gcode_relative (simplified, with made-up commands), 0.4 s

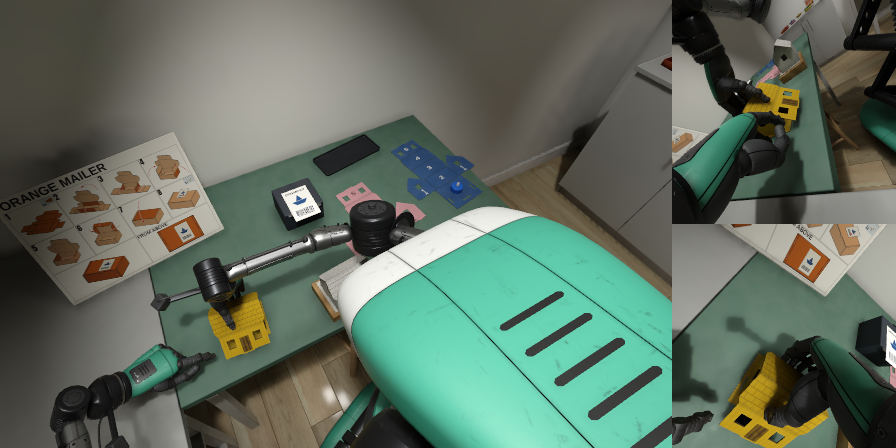R 513 91 68, -26 14 -95, 86 -42 -30, 70, tips 15 5 124, 21 90 126, 4 90 125, -12 89 122, -27 90 109. L 486 242 33, -1 -26 -97, 7 96 -26, 0, tips 32 -78 94, 29 -109 121, 5 -40 64, -10 -38 59, -22 -38 55. Base. Camera 91 170 861, 40 -44 -80, -75 -66 -2

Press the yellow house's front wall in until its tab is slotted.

T1 G91 G1 X3.0 Y-1.4 Z5.2 A4.3 B8.4 C0.3 S68.8
T1 M100 (thumb) 0.1 -1.6 -0.1
T1 M100 (ring) 0.0 1.0 -1.0
T1 M100 (little) 0.0 -1.0 0.0
T2 G91 G1 X-36.0 Y-43.3 Z14.7 A-0.5 B0.1 C-1.8 S0.0
